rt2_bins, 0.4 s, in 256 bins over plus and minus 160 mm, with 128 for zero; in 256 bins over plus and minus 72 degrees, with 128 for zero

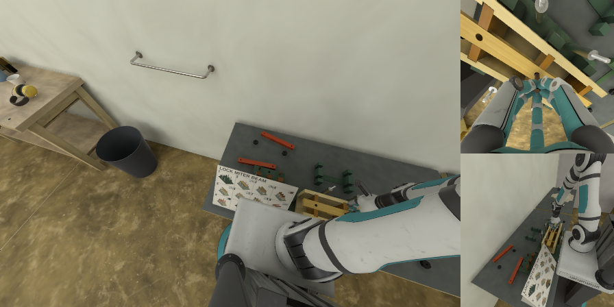R 283 -287 222, 0 0 -100, -32 -95 0, 4, tips 0 -10 146, 10 -3 146, 6 8 146, -6 8 146, -10 -3 146. Base. Camera 5 204 950, 48 15 -86, 29 -96 0

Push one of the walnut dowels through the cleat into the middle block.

0 127 128 121 128 128 128 203 128 128 128 128 128 128 128 128 128 128 128 128 128 128 128 128 128 128
